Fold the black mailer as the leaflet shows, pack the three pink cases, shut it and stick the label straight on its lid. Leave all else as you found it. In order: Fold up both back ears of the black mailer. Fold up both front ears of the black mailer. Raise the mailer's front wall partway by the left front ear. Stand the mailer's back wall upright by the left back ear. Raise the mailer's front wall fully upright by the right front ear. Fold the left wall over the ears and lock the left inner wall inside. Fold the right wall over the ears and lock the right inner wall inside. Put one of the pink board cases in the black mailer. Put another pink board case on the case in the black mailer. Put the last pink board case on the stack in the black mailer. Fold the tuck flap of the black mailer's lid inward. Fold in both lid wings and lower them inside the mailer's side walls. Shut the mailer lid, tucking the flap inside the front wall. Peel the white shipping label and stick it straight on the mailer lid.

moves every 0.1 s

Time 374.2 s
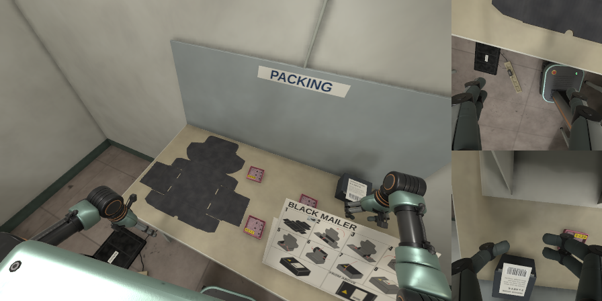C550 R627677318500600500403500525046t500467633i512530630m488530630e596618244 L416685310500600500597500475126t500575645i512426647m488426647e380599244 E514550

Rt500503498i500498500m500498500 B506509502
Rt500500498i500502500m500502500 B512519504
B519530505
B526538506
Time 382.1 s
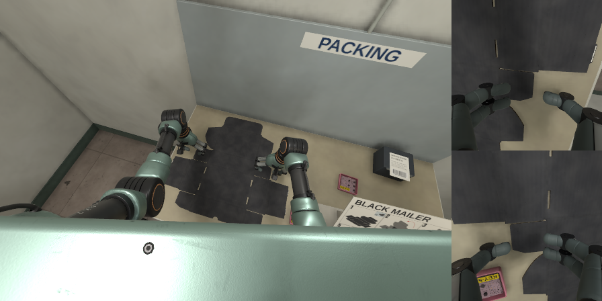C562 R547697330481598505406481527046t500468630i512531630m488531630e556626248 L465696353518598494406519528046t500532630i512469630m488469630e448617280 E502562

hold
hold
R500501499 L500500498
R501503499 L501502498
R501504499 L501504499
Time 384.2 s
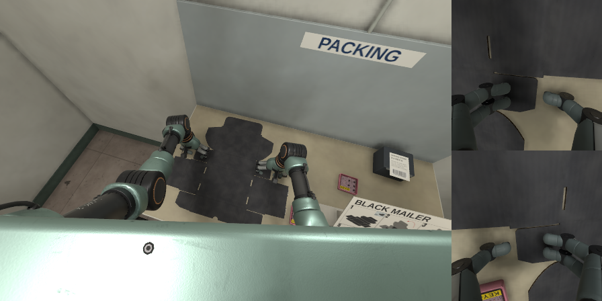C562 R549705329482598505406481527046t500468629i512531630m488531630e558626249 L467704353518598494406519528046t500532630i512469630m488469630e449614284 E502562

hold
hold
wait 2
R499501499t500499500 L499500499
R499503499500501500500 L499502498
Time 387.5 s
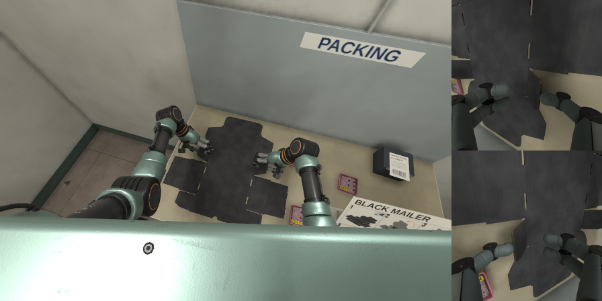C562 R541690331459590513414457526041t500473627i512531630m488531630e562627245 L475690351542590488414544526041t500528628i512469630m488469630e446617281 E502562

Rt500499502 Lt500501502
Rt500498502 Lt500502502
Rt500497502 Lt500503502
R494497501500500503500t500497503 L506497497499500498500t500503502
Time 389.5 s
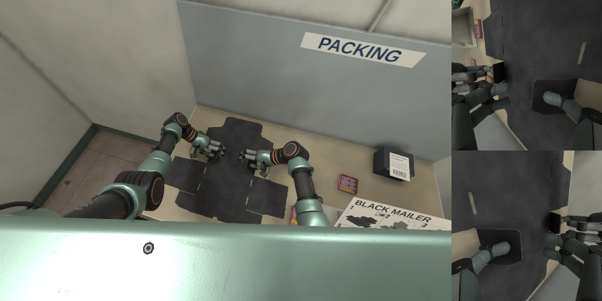C562 R524689336436575519428434522047t500467631i512531630m488531630e559627247 L492689345564575481428567521047t500533631i512469630m488469630e448615283 E502562

R522495494495500487500 L479494506503500514500
R519504497494500489500t500501499 L482503507501500513500
R517509499493499490500 L485509509500501512500t500499498
R517511500493499490500 L486512509500501511500
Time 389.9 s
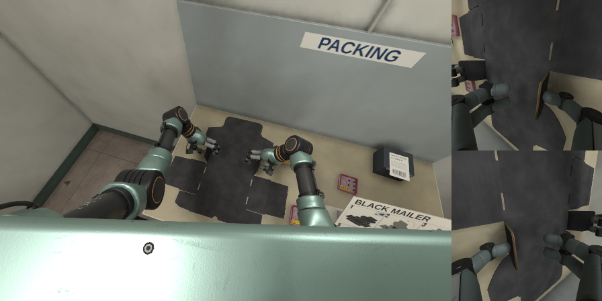C562 R533691335449586511419448527046t500468630i512531630m488531630e560626249 L484691349548586482417552523046t500532630i512469630m488469630e449614284 E502562

R516512500494500490500t500500499 L487512508500500511500t500500499
R513509499495500492500 L489509505500500510500
R505504498 L494503501
R501500498
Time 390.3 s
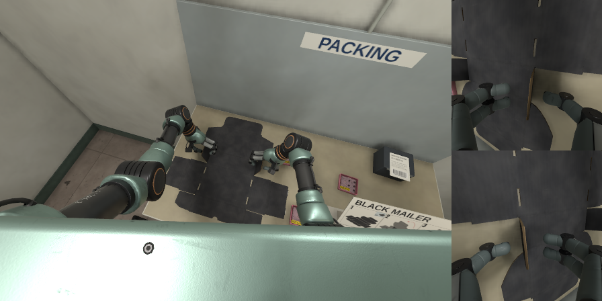C562 R537695334457590506414457529046t500468630i512531630m488531630e560626253 L480695351539590482412542523046t500532630i512469630m488469630e449611288 E502562

hold
hold
Rt500504500i500495500m500495500 Lt500493500i500505500m500505500
L500499500
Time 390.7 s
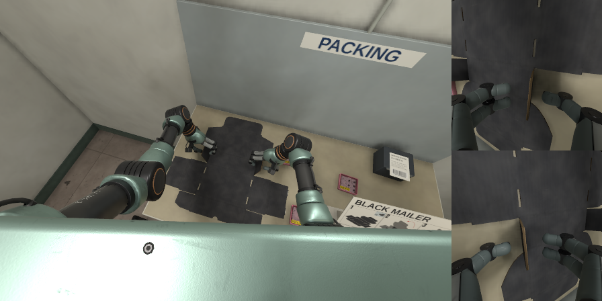C562 R537695334457590506414457529043t500469630i512529630m488529630e560626253 L480695351539590482412542523040t500529630i512471630m488471630e449611288 E502562

R499499500t500506500i500495500m500495500 Li500505500m500505500
Rt500505500i500495500m500495500 Lt500497500i500505500m500505500
Ri500495500m500495500 Li500505500m500505500
Rt500503500i500495500m500495500 Lt500498500i500505501m500505501
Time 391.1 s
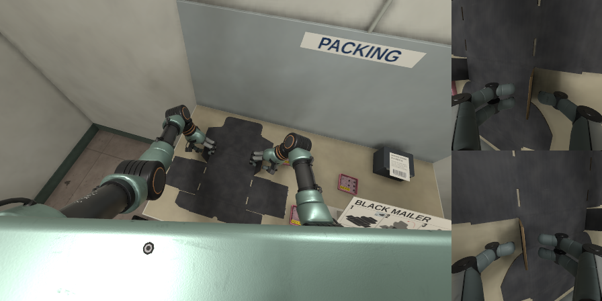C562 R537695335457590506414457529031t500475630i512523630m488523630e560626253 L480695352539590482412542523030t500525630i512477630m488477630e449611289 E502562

Ri500495501m500495501 Lt500498500i500505501m500505501
Rt500503500i500495501m500495501 Lt500497500i500505500m500505500
Rt500503500i500495500m500495500 Lt500497500i500505500m500505500
Rt500504500i500494500m500494500 Lt500496500i500505500m500505500
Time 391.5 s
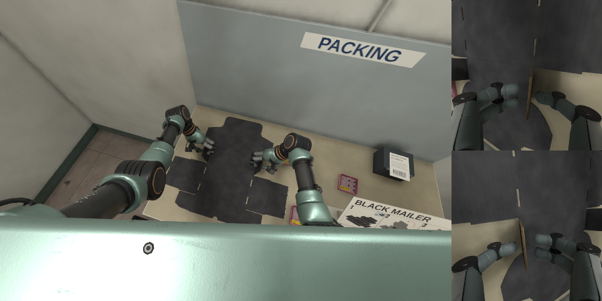C562 R537695335457590506414457529022t500478630i512517631m488517631e560626253 L480695352539590482412542523021t500521630i512483631m488483631e449611289 E502562

Rt500504500i500494500m500494500 Lt500496500i500505500m500505500
Rt500504500i500495500m500495500 Lt500496500i500505500m500505500
Rt500504500i500495500m500495500 Lt500496500i500505500m500505500
Rt500504500i500495500m500495500 Lt500496500i500505500m500505500 B500500501
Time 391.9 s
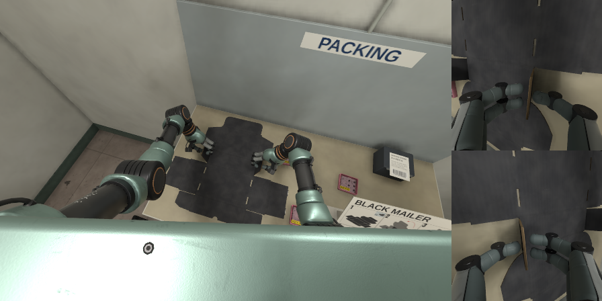C562 R537695335457590506414457529011t500483630i512511631m488511631e560626253 L480695352539590482412542523011t500517630i512488631m488488631e449611289 E502562

Rt500505500i500495500m500495500 Lt500496500i500505500m500505500 B500501502
Rt500505500i500494500m500494500 Lt500495500i500505500m500505500 B501501503
Rt500505499 Lt500495500i500505500m500505500 B501501504
Rt500505499 Lt500495499 B501501505
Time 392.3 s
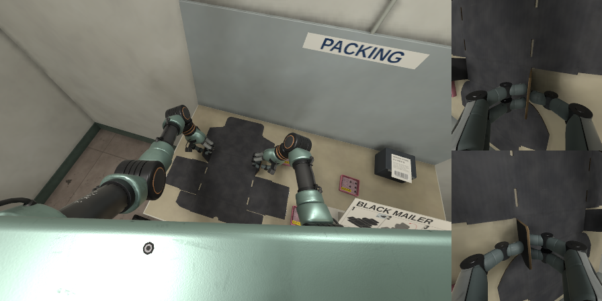C562 R537695335457590506414457529001t500487630i512506631m488506631e560626253 L480695352539590482412542523001t500512631i512494631m488493631e450611289 E502562

Rt500501499i500499499m500499499 Lt500499499i500501499m500501499 B501501505
Rt500504497i500496497m500496497 Lt500496496i500503497m500504497 B501501505
Rt500508495i500493495m500493495 Lt500493495i500506496m500506496 B501501506
Rt500509494i500493495m500493495 Lt500492494i500507496m500507495 B501502507
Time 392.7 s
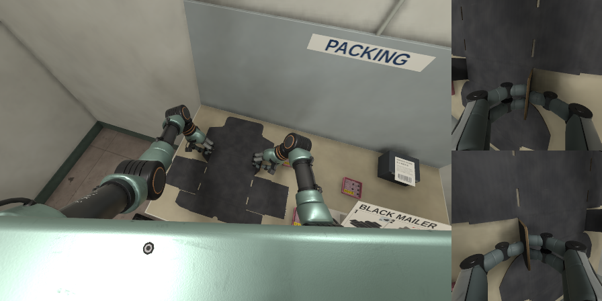C562 R537695335457590506414457529000t500488629i512505630m488505630e560626253 L480695352539590482412542523000t500511629i512495630m488494630e450611289 E502562

Ri500493496m500492496 Lt500492495m500507496 B501502507
Rt500509495 Lm500508496 B501502507
B501502508
Lm500507496 B501502508
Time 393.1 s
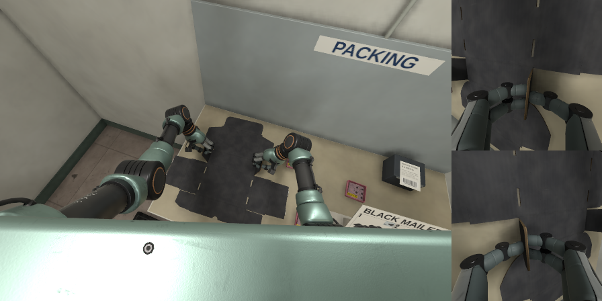C562 R537695335457590506414458529000t500488630i512504630m488504630e560626253 L480695352539590482412542523000t500511629i512495630m488495630e450611289 E502562

B501502508
B501502509
B502502509
B502502509
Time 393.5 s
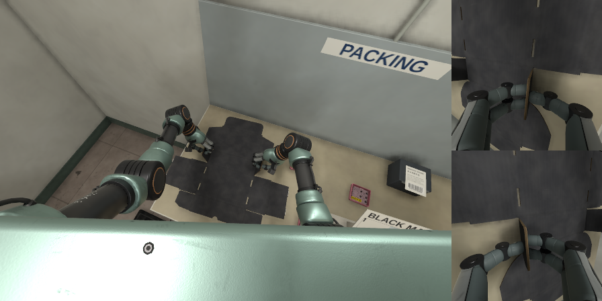C562 R537695335457590506414458529000t500488630i512504630m488504630e560626253 L480695352539590482412542523000t500511629i512495630m488495630e450611289 E502562

B502502508
B501502509
B501502509
B501502508
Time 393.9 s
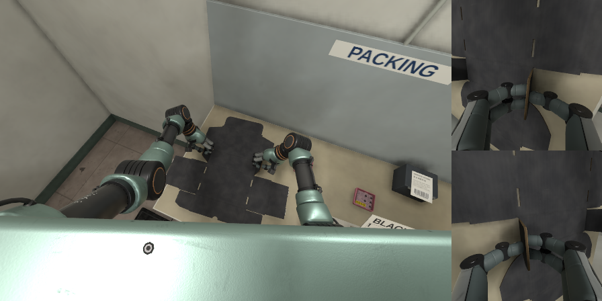C562 R537695335457590506414458529000t500488630i512504630m488504631e560626253 L480695352539590482412542523000t500511629i512495630m488495630e450611289 E502562

B501502508
B501502508
B501502507
B502501507
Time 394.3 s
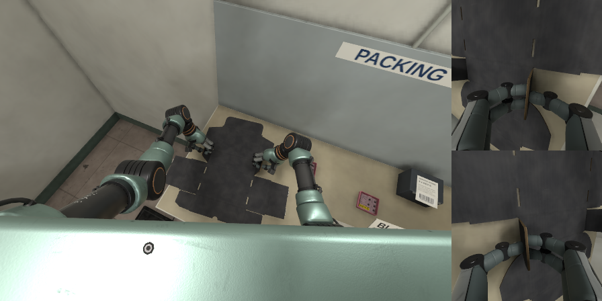C562 R537695335457590506414458529000t500488630i512504630m488504631e560626253 L480695352539590482412542523000t500511629i512495630m488495630e450611289 E502562

R500499499 B501501507
B501501506
B501502505
B501501505
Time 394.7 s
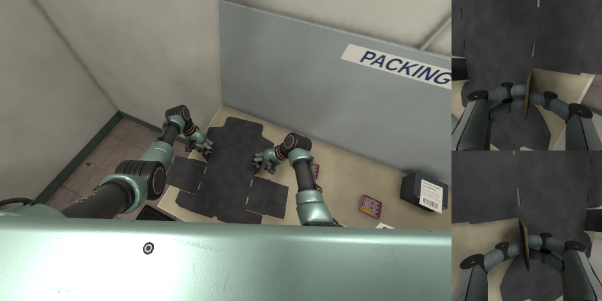C562 R537695335457590506414458529000t500488630i512504630m488504631e560626253 L480695352539590482412542523000t500511629i512495630m488495630e449611289 E502562

B501501504
B500501503
B500501503
hold
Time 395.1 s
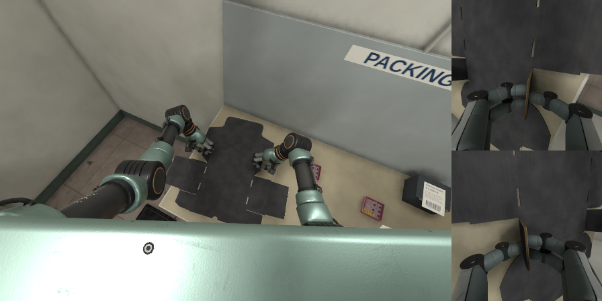C562 R537695335457590506414458529000t500488630i512504630m488504631e560626253 L480695352539590482412542523000t500511629i512495630m488495630e449611289 E502562

hold
B500500501
B502502509
B504505522
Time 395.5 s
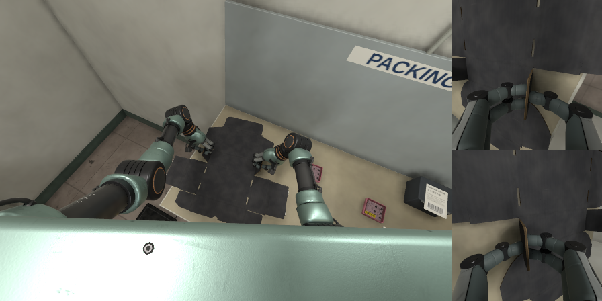C562 R537695335457590506414457529000t500488630i512504630m488504631e559626253 L479695352539590482412542523000t500511629i512495630m488495630e449611289 E502562

B505508531
B504507527
B502503513
hold
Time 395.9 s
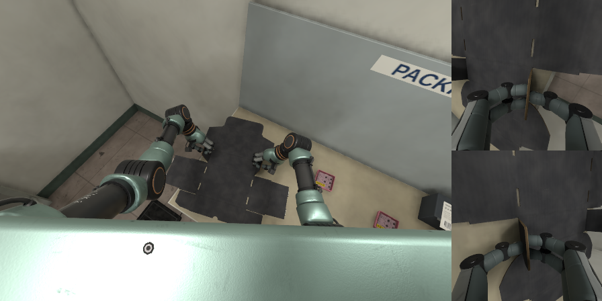C562 R538695334458591506414458529000t500488630i512504630m488504631e562626252 L481695351539590482413543523000t500511629i512495630m488495630e451611288 E502562

hold
hold
hold
hold
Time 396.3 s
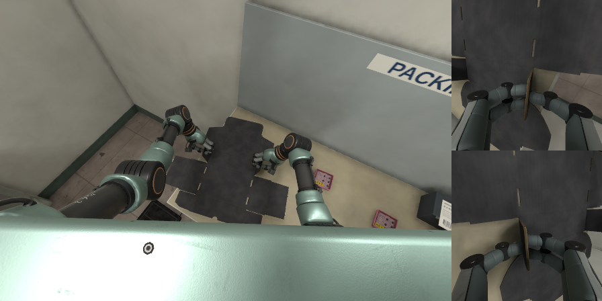C562 R537695335457590506414457529000t500488630i512504630m488504631e559626253 L479695352539590482412542523000t500511629i512495630m488495630e449611289 E502562

hold
hold
hold
hold
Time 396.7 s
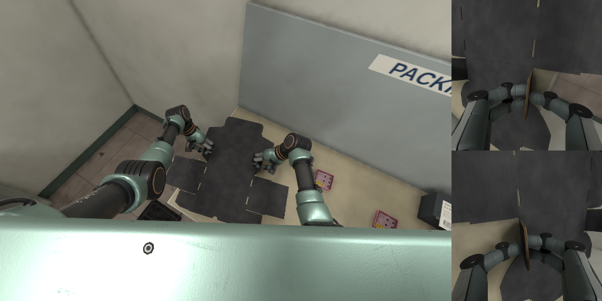C562 R537695335457590506414458529000t500488630i512504630m488504631e560626253 L480695352539590482412542523000t500511629i512495630m488495630e449611289 E502562

R500499499t500509494i500494497
L499499499
R499499502500498500500 L498499499500498500500i500506497m500508495
R498499506500497500500 L497498498500496500500
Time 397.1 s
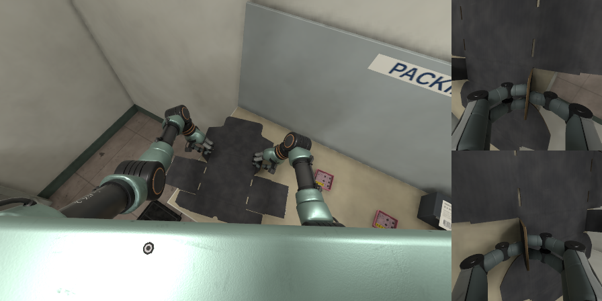C562 R537695336457590505414458528000t500488630i512504630m488504631e560625254 L479695352539590483412542522000t500511629i512495630m488495630e449611289 E502562

R497499511500494500500 L494499498500494500500
R496499515500492500500 L492499497500492500500
R494498518500491500500 L491499497500490500500
R493499518500490500500 L491499496500490499500
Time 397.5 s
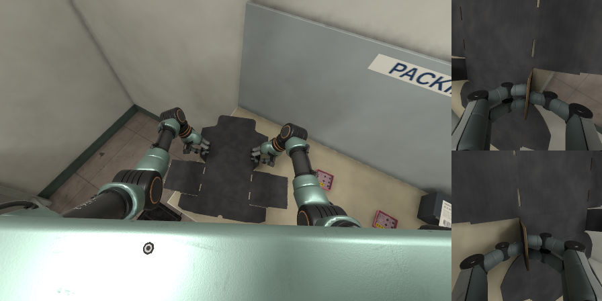C562 R535695342457590500411458517000t500488630i512504630m488504631e559623263 L476695351541591488410542510000t500511629i512495630m488495630e447614284 E502562

R493499517500490500500 L492499496500490499500
R494498514500492500500 L493499496500491500500
R496498510501494500500 L495499496500493500500
R497499506501496500500 L498499497500496500500
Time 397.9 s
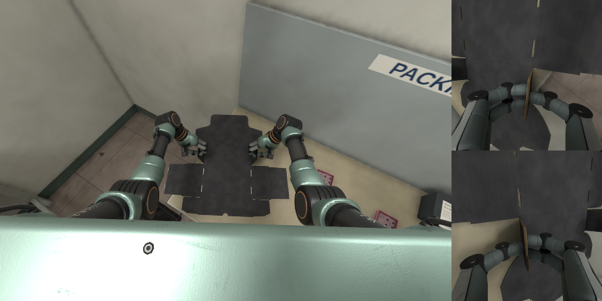C562 R533695348458590495409458506000t500488630i512504630m488504631e558618274 L473695350542590492409542500000t500511629i512495630m488495630e445618278 E502562

hold
L500499499
hold
hold
R496496498501500503500t500507496i500496498m500495497 L504496498501500497500t500494497i500504498m500506497
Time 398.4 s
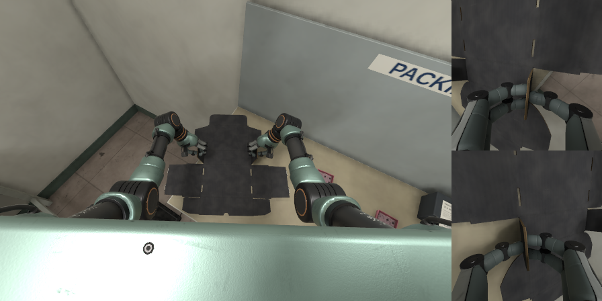C562 R533695349458590495409458505000t500488630i512504630m488504631e558617276 L473695350542591492409542499000t500511629i512495630m488495630e445618278 E502562

R493494497501500506500t500502499i500499499m500498499 L508494497502500494500t500498499i500501499m500502499
R491494496502501507500t500499500i500501500m500501500 L510494497502499493500t500501500i500499500m500499500
R490493496502501506500t500498499i500502499m500502499 L510494497501499493500t500502500i500499499m500498499
R490493497502500506500t500497500i500502499m500503499 L510493497501500494500t500503500i500498499m500498499
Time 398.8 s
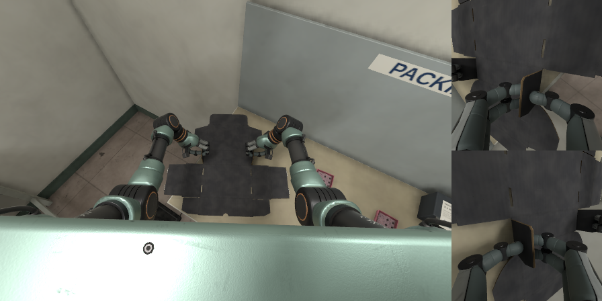C562 R529692348450587497413450505004t500486629i512507632m488507632e558618273 L477692349550586495413550500004t500513629i512492632m488492632e444619276 E502562

R490494497502500507500t500496500i500504499m500504499 L510494496502500494500t500504500i500496498m500496498
R491495497502500507500t500488500i500515498m500515498 L510494496502500493500t500512500i500485498m500486498
R491493497502500507500t500479501i500523498m500524498 L510494497501500493500t500521501i500480498m500480498
R492493497502501506500t500479502i500522498m500522499 L509494497501500494500t500522502i500478499m500478499
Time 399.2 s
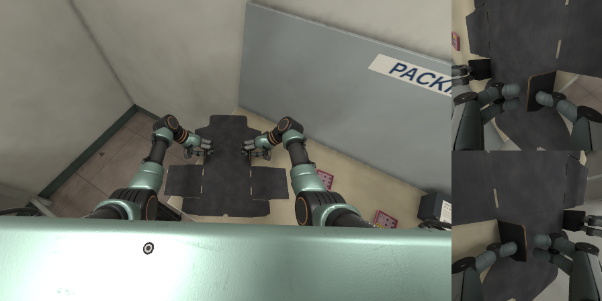C562 R525690347442581500419442503030t500474630i512520630m488520630e558619271 L481690348558581496419558501028t500525630i512480630m488480630e444620274 E502562

R491495496502501506500t500490502i500512500m500512500 L510494497502500493500t500511502i500488500m500488500
R489497497501500508500t500499501i500503500m500503500 L511497497502500492500t500501501i500496501m500496501
R487501498501500509500i500499501m500499501 L513501497501500492500
R484507499501500510500t500503501 L517507498500500490500t500497500
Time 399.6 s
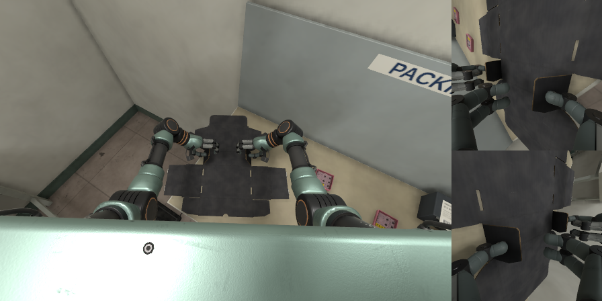C562 R520689347433574502426433502051t500464631i512531630m488532630e558620270 L486689348567575498425567502050t500536631i512468631m488469631e444621273 E502562

R481511500501500512500 L520512499500500488500t500498500
R484514500501500511500 L516514499500500489500t500498500
R489513499500500508500t500501500 L511513499500500492500
R494508499500500504500 L506508498500500496500
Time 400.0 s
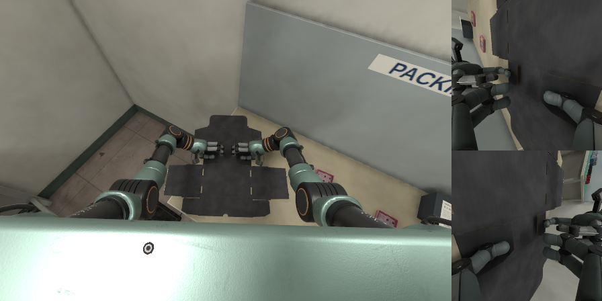C562 R513694347423563502437423502047t500467632i512531631m488531631e559616277 L493694348577563498437577502046t500532631i512469631m488469631e445617280 E502562

hold
R496504497t500498501 Lt500502501
R497502497t500497501 L501502498
R503496497499500498500t500496502 L495495498499500503500t500503501
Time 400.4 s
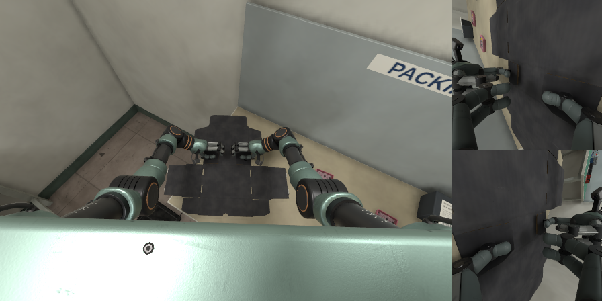C562 R513694348423564503436423502045t500468631i512531631m488531631e559616279 L493695349577564498436577502045t500531630i512469631m488469631e445617282 E502562

R510488497499500493500t500495502 L488487498500500507500t500504501
R518480497500500490500t500496501 L482480498500500510500
R526476496500500488500 L474477497500500512500t500502500
R530477494500500487500t500500499 L470477496500500513500
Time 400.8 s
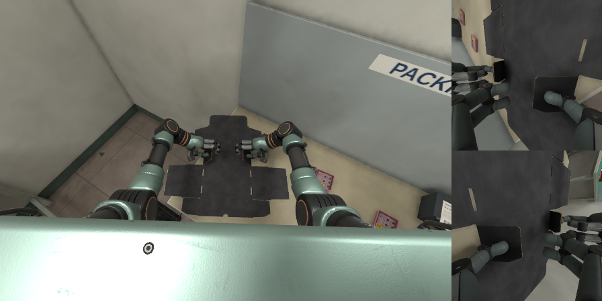C562 R521688346433574502426433502050t500463633i512531631m488531631e559620269 L486688347567574498426567502049t500535631i512469631m488469631e444621272 E502562

R529482488499499488500t500503498 L470482490499500512500t500499499
R527489478497499488500t500504497 L472489480498501512500t500497498
R523498465495499488500 L476499466496501513500
R520505454494499487500t500502499 L478505455495501514500
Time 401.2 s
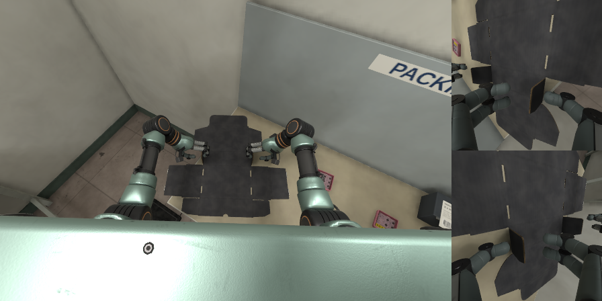C562 R533684337448586498414448504047t500467630i512531631m488531631e561624258 L473684339551586495414551501047t500533630i512469631m488469631e441624262 E502562

R518508448494499486500 L480508449495501514500
R517509448494498486500 L480509449495502514500
R517509450493498487500 L480509451494502513500
R516511451493499488500 L482511452494501513500
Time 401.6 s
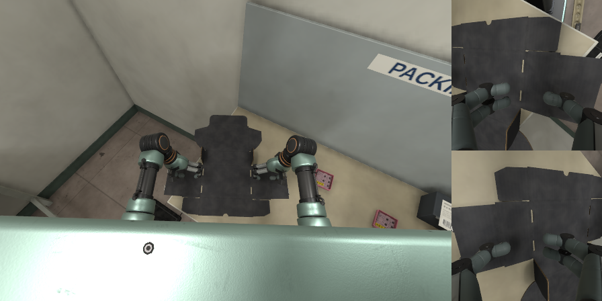C562 R541688315467594489406468506046t500468630i512531631m488531631e558627242 L463688318532594487405532500046t500533629i512469631m488469631e442627246 E502562

R511513456495499490500 L487513457496501510500
R507516459497499493500 L491516459497501507500
R501518465499499496500 L497518464498500504500
R498518471 L501518470
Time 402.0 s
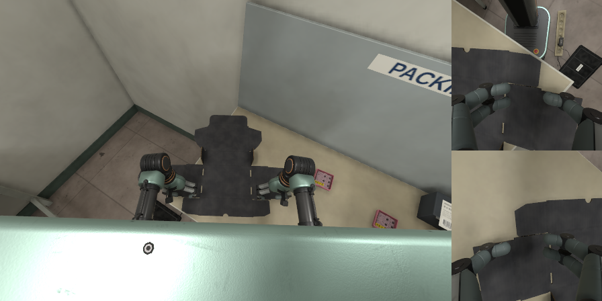C562 R545695298478596484403478506046t500468630i512531631m488531631e555627228 L459695300521596483402522499046t500533629i512469631m488469631e444627232 E502562

R497511484 L502511484
hold
R500500500
hold
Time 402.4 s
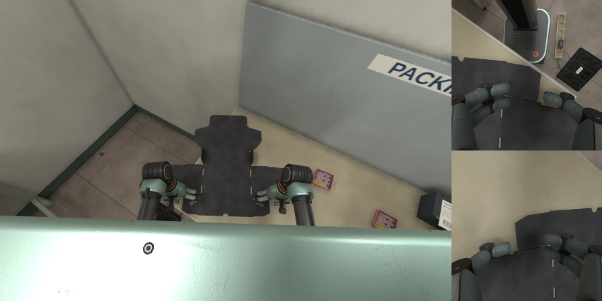C562 R544698294478596484403479506046t500468630i512531631m488531631e554626225 L459698296521596483402521499046t500533629i512469631m488469631e444626228 E502562

hold
R499506498500501500500 L499506498500501500500
R499512496 L499512497
R498515496 L499515498
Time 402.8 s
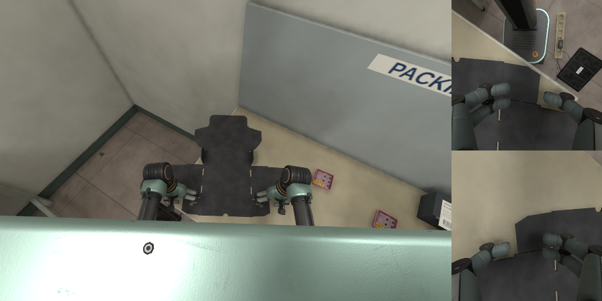C562 R544701293478596484403479507046t500468630i512531631m488531631e554626225 L459701296521596482402521500046t500533629i512469631m488469631e444626229 E502562

R497514497 L500514498
R495508498 L504508498
R492502499 L508502499
R490500499 L510500499
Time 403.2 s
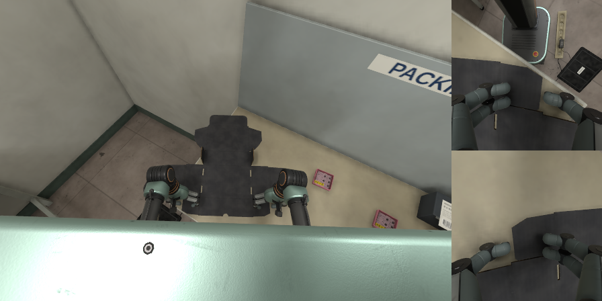C562 R542704293478596484403479507046t500468629i512531631m488531631e552626225 L461704295521596482402521500046t500532629i512469631m488469631e446626229 E502562

R490500499 L509500499
R493500499 L506500499
R495500499 L504499499t500497501
R497497499499501502500t500504500 L503496499500500498500t500495500
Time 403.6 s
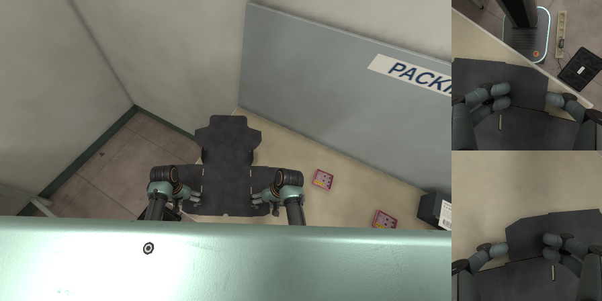C562 R540704293479596484402480507049t500464630i512531631m488531631e550626226 L463704296520596482402521500050t500536630i512469631m488469631e448626230 E502562

R497493499500501504500t500505500 L503493499500500497500t500494500
R497489499500500505500t500506499 L502490499500499496500t500493499
R498488499500500505500t500508498 L502488499500499495500t500492498
R498488499500501506500 L502487499500499494500t500491498
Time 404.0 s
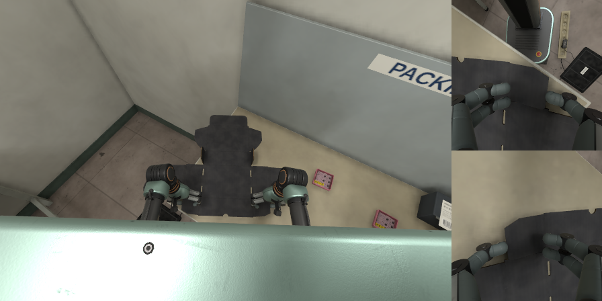C562 R540701293474595484404475508050t500464631i512531631m488531631e552626225 L463701295525595482403525499050t500536631i512469631m488469631e446626228 E502562

R497487500501502507500t500509498 L503487499500499493500t500491497
R496486500501501507500t500509498 L504487499500499493500t500491497
R494486500502501507500t500509497 L506487499501499493500
R493487500502501507500 L507487499502499493500t500493498
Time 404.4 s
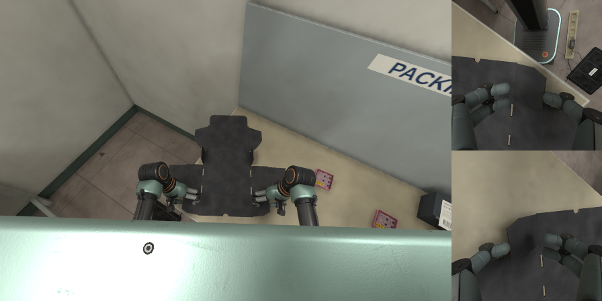C562 R539695293465593486406466509046t500468629i512531631m488531631e556626223 L463695295533593484406533498046t500532629i512469631m488469631e441626227 E502562

R492489500502501507500 L508488499502499493500t500494499
R491490500502501507500 L508490500502499493500
R492491500502500506500t500503501 L507491500501500493500t500498501
R495494501501500504500t500501502 L505494500
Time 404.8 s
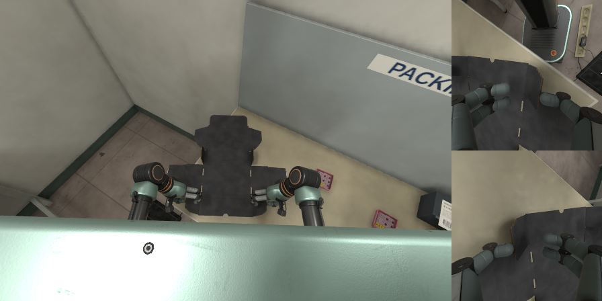C562 R536691293457590489410458509041t500473627i512531631m488531631e558626221 L466690296542590486409542498041t500527627i512469631m488469631e439626225 E502562

Rt500499502 Lt500501502
Rt500498502 Lt500502502
R498500500t500497502 Lt500502502
Rt500497502 Lt500503502
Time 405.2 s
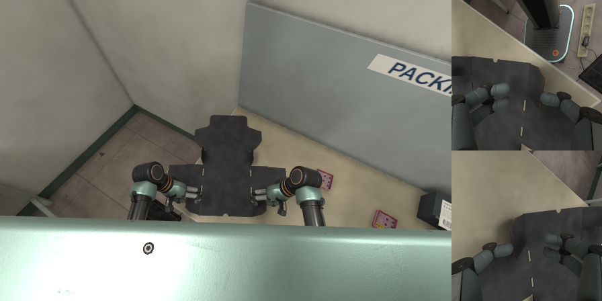C562 R536690293456589490410457509042t500471628i512531631m488531631e558626221 L467690296543589486410543498043t500529629i512469631m488469631e439626225 E502562

Rt500497502
Lt500503502
Rt500498502
R495497500501500503500 L505497499501499497500
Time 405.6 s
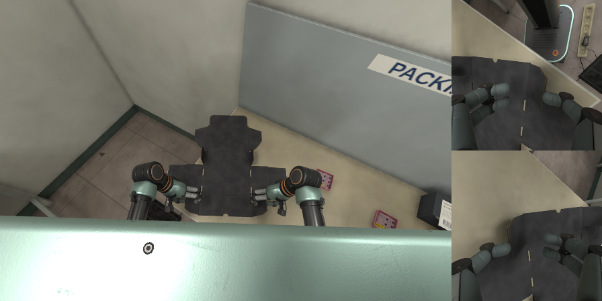C562 R536690293456589490410457509046t500468629i512531631m488531631e558626221 L467690296543589486410543498046t500532630i512469631m488469631e439626225 E502562

R488492500503500506500 L512492499503499494500
R482490500504501508500 L517490498503499492500t500500501
R480491500504501509500t500500502 L520492498503499491500
R478496500504501510500 L521497498503500490500
